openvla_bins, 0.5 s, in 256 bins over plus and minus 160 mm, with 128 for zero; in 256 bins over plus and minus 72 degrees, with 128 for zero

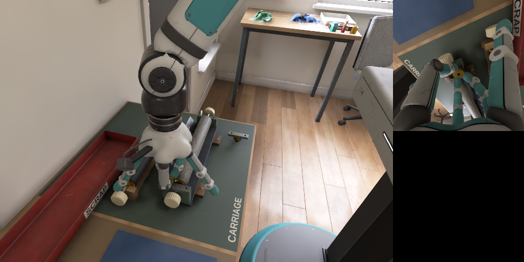R -63 102 535, -4 79 61, 2 -61 79, 18, tips 0 -16 145, 99 -32 141, 9 15 145, -11 13 145, -100 -32 140. Base. Camera 495, 4 -79 -61

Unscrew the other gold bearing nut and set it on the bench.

128 128 128 132 48 66 5 128 128 128 128 128 128 128 128 128 129 129 128 128 128 128 128 128 128
